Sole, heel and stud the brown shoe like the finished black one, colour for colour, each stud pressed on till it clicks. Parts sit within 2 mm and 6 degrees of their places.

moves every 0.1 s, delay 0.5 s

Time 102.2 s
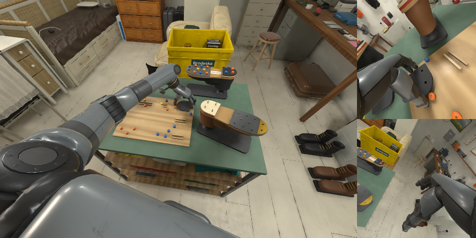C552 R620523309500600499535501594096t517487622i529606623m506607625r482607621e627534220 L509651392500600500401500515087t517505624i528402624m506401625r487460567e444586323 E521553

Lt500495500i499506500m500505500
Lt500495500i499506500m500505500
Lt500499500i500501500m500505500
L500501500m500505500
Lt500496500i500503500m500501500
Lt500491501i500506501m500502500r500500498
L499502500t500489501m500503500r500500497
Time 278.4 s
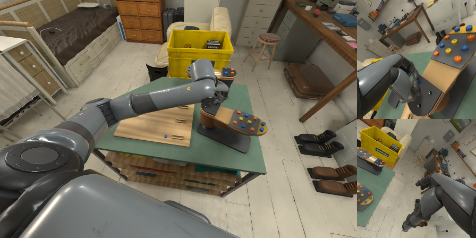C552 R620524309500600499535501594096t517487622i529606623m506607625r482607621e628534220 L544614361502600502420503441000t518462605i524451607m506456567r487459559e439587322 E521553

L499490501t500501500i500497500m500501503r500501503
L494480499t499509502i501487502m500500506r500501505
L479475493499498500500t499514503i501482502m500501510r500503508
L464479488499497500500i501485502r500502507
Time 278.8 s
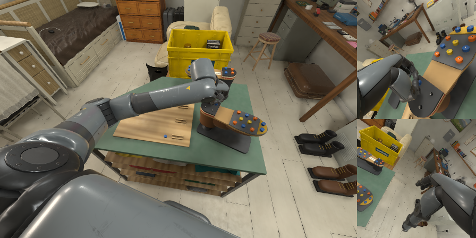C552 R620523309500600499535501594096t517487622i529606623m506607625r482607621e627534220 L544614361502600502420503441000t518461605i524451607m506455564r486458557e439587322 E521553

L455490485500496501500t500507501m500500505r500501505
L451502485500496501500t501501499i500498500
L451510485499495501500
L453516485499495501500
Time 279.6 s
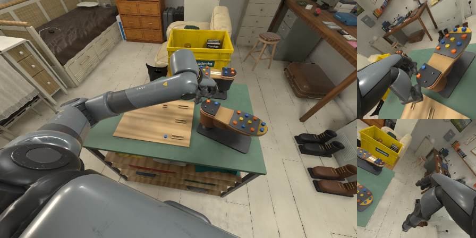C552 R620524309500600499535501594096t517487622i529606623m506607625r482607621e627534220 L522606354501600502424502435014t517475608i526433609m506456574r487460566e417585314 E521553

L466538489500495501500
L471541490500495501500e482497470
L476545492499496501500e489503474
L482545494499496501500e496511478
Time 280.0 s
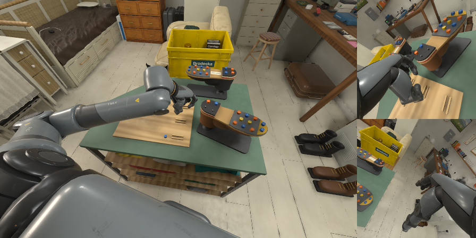C552 R620524309500600499535501594096t517487622i529606623m506607625r482607621e627534220 L501618347501600500430501429013t517474607i526433609m506456575r487460566e399583298 E521553

L488541496
L493535498500498500500
L497526499
L499517499
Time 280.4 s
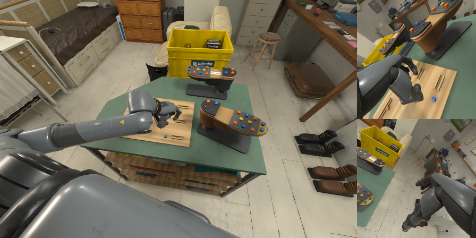C552 R620524309500600499535501594096t517487622i529606623m506607625r482607621e627534220 L489633343500600500435500424013t518474607i526433609m506456575r487460566e391582284 E521553

L500508500
hold
hold
hold
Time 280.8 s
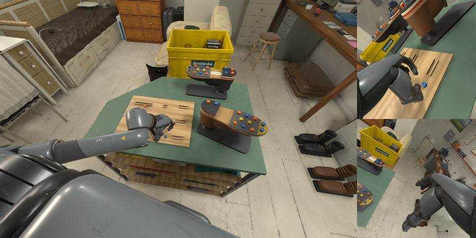C552 R620524309500600499535501594096t517487622i529606623m506607625r482607621e627534219 L484650341500600499438499422013t518474607i526433609m506456575r487460566e392588277 E521553

hold
L500500500
L500502500
L500504500501500500500
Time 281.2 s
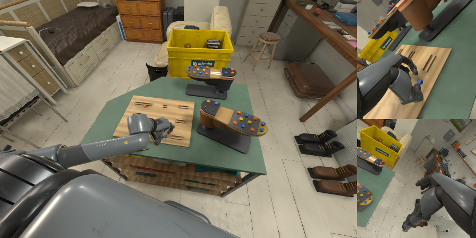C552 R620524309500600499535501594096t517487622i529606623m506607625r482607621e627534219 L484653341500600499438499422013t518474607i526433609m506456575r487460566e392590277 E521553

L500505500
L500506500
L500506500
L500506500
L500506500
L500506499
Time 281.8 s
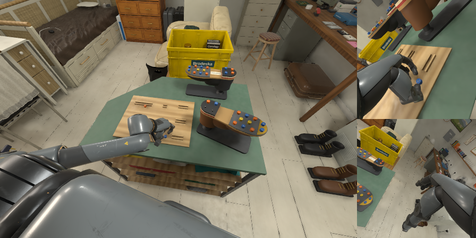C552 R620524309500600499535501594096t517487622i529606623m506607625r482607621e627534219 L484655341500600500438500422013t518474607i526433609m506456575r487460566e393591276 E521553

L500500499
L499499499t500501501i500499501
hold
hold
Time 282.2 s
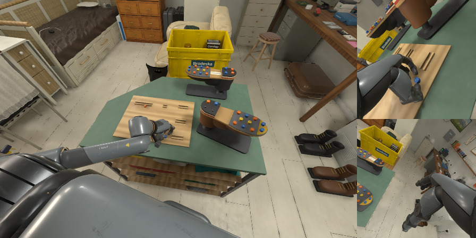C552 R620524309500600499535501594096t517487622i529606623m506607625r482607621e627534219 L484657341500600500438500422013t518474607i526433608m506456575r487460566e393592276 E521553

L500500500
hold
Lt500496500i500504500
L500501500t500495500i500505500
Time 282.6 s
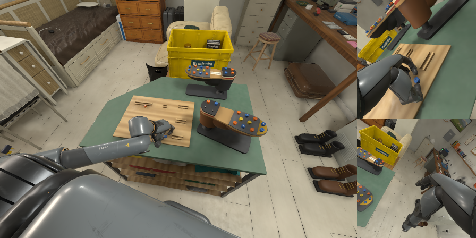C552 R620524309500600499535501594096t517487622i529606623m506607625r482607621e627534219 L484657341500600500438500422014t517475607i526433609m506456575r487460566e393592276 E521553

hold
Li500505500
Li500505500
Lt500499500i500505500
L500502500t500498500i500505500
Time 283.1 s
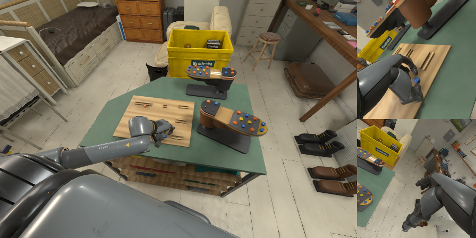C552 R620524309500600499535501594096t517487622i529606623m506607625r482607621e627534219 L484657341500600500438500422011t517473608i526435609m506456575r487460566e393592276 E521553

Lt500501500i500501500
L499501500t500499499i500502499m500500499r500500499
Lt501498499i500502498m500500497r500500497
Lt501496499i500504498
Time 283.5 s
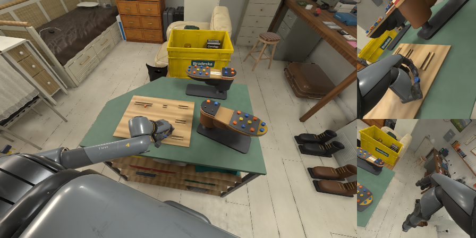C552 R620524309500600499535501594096t517487622i529606623m506607625r482607621e627534220 L484657341500600500438500422005t517470607i525441609m506456575r487460566e393592276 E521553

Lm500500497r500500497
Lt500496499m500500497r500500497
Lm500500497
Lm500500497r500500497
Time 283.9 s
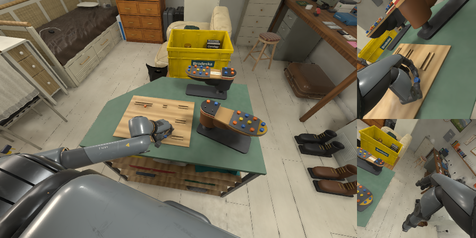C552 R620524309500600499535501594096t517487622i529606623m506607625r482607621e627534219 L484657341500600500438500422004t517470607i525442609m506456574r487460566e393592276 E521553

L500497500
L500487500m500500497r500499498
L502474500500501500500
L507462501500503500500
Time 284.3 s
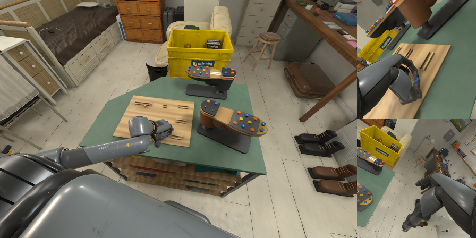C552 R620524309500600499535501594096t517487622i529606623m506607625r482607621e627534219 L484657341500600500438500422003t517469607i525443608m506456569r487460561e393592276 E521553

L513455502500506500500m500500499r500499499
L519453504500508500500
L525454505500508500500
L531458506499509500500
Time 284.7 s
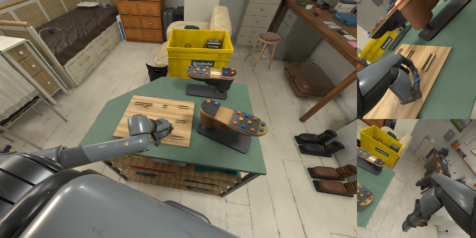C552 R620524309500600499535501594096t517487622i529606623m506607625r482607621e627534219 L484651341500600500437500422003t517469607i525443608m506456566r487459559e392589277 E521553

L535461506499510500500
L538465506500510500500
L541468507500509500500
L544472508500509499500
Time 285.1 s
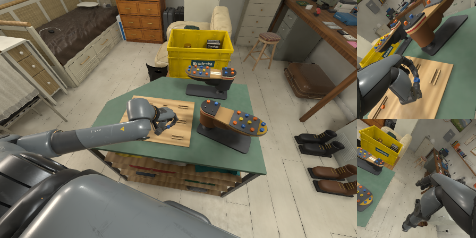C552 R620524309500600499535501594096t517487622i529606623m506607625r482607621e627534219 L492631343500600501430500429003t517469607i525443608m506456565r487458558e393582288 E521553

L546477508500509499500
L547482508500509500500
L546489508500508500500
L540499507500506499500
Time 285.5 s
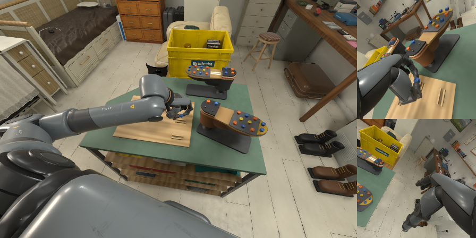C552 R620524309500600499535501594096t517487622i529606623m506607625r482607621e627534219 L509615346499600500420499440003t517469607i525443608m506456565r487458558e404583304 E521553

L531508505500504499500
L518513503
L507513502
L501509501
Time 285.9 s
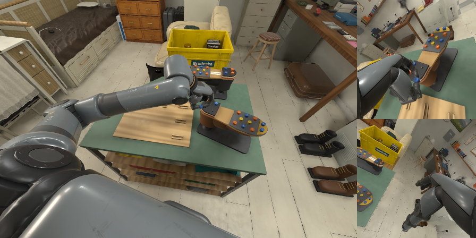C552 R620524309500600499535501594096t517487622i529606623m506607625r482607621e627534219 L529607349499600500412499452003t517469607i525443608m506456565r487458558e423583318 E521553

hold
hold
hold
L500502500
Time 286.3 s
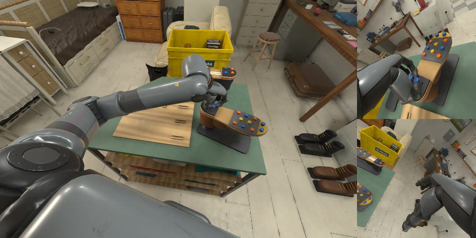C552 R620524309500600499535501594096t517487622i529606623m506607625r482607621e627534219 L538612351500600500411499455003t517469607i525443608m506456565r487458558e431586320 E521553

L500505500
L500506500
L500505500
L499505500
L499504500
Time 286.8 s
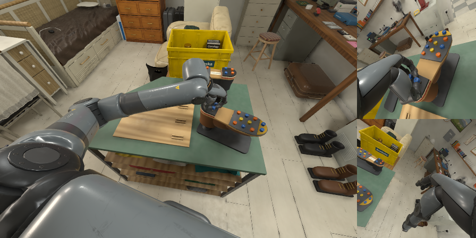C552 R620524309500600499535501594096t517487622i529606623m506607625r482607621e627534219 L538613351500600500411500455003t517469607i525443608m506456565r487458558e431586320 E521553

L500502500
hold
L500500500
hold
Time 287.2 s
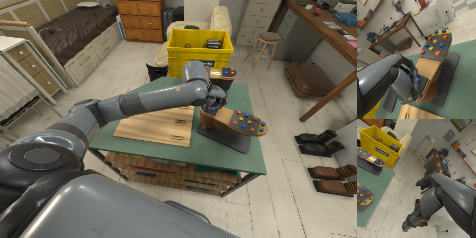C552 R620524309500600499535501594096t517487622i529606623m506607625r482607621e627534219 L538616351500600500411500455003t517469607i525443608m506456565r487458558e431587319 E521553

Lt502497499i500503499
Lt501499500i500501500
Lt500501500i500499500
Li500499500
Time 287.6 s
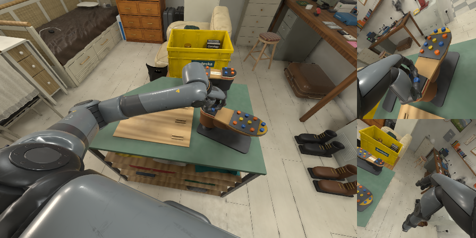C552 R620524309500600499535501594096t517487622i529606623m506607625r482607621e627534219 L538616351500600500411500455003t517469607i525443608m506456565r487458558e431587319 E521553

Lt499502500i500498500
Lt500503500i500498500
Li500498500
Lt500501500i500496500m500500503r500501503
L500499500t500498500m500500506r500501505
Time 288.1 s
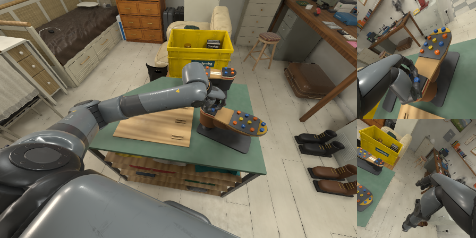C552 R620524309500600499535501594096t517487622i529606623m506607625r482607621e627534219 L538616351500600500411500455005t517470607i525442609m506456565r487458558e431587319 E521553

L500496500m500501507r500501506
L500492500m500500506r500501505
L499491499r500500504
L499492498m500500502r500500502
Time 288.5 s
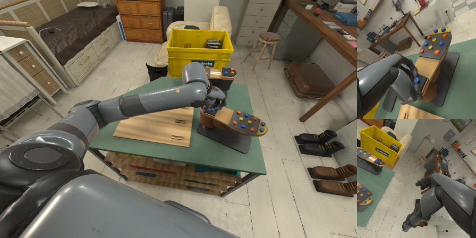C552 R620524309500600499535501594096t517487622i529606623m506607625r482607621e627534219 L538616351500600500411500455009t517473607i525440609m506456565r487458558e431587319 E521553

L500495499r500500501
Lm500500501
hold
hold
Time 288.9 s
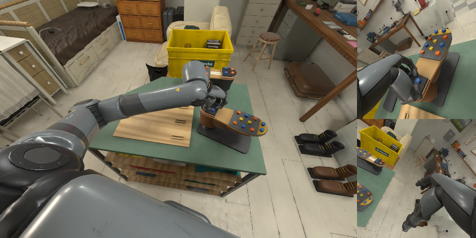C552 R620524309500600499535501594096t517487622i529606623m506607625r482607621e627534219 L538614351500600500411500455008t517471607i525437609m506456573r487460565e431586320 E521553

Lt500496501i499505500
L500501499
L500503499t500496500i499505500
L500503500t500497500i499505500
L500502500i499505500
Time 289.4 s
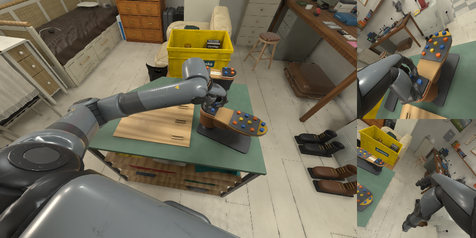C552 R620524309500600499535501594096t517487622i529606623m506607625r482607621e627534219 L538612351500600500411500455008t517471607i525437609m506456575r487460566e431586320 E521553

L500502500t500497500i499505500
L500504500t500496500i499505500
L499505500t500496500
L500507500t501499499i500501499
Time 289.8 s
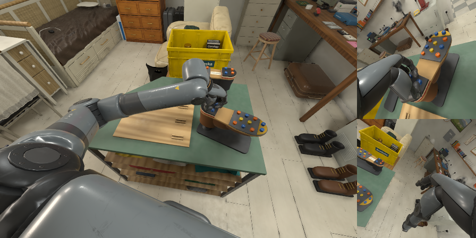C552 R620524309500600499535501594096t517487622i529606623m506607625r482607621e627534219 L538613351500600500411500455001t517466608i525443609m506456575r487460566e431586320 E521553

L500510500t501498498i500502498m500500498r500500498
L500512501m500500497r500500497
L500513501
L499513501t501498501i500501500m500500497r500500497
